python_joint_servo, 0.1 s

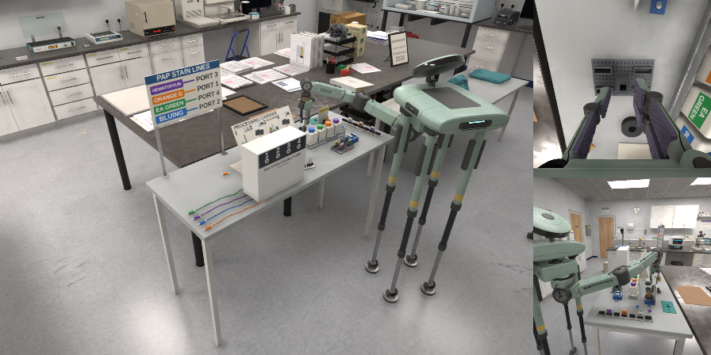R joints -35 105 -82 46 96 -106 -41, 569 563 976, 0 0 -100, -83 -55 0, 34. Torso joints 600. Base. Camera -1585 1237 2023, 82 -16 -55, -20 -98 -1
arm.servo_j([-0.604, 1.838, -1.432, 0.805, 1.678, -1.853, -0.713])
arm.gripper.move(0.034)
torso.move(0.600)
base.move(0.000, 0.000, 0.000)

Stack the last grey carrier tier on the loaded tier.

arm.servo_j([-0.596, 1.830, -1.432, 0.821, 1.674, -1.845, -0.702])
